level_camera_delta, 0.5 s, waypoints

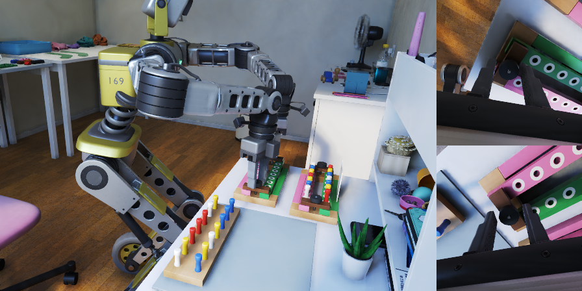R 121 390 805, 0 100 0, 62 0 78, 38. L 194 390 1015, 0 100 0, -5 0 -100, 38. Base. Camera 448, 2 35 94, 100 -5 0

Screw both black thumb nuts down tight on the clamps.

R500500500500378500500 L500500500500378500500 B500500500
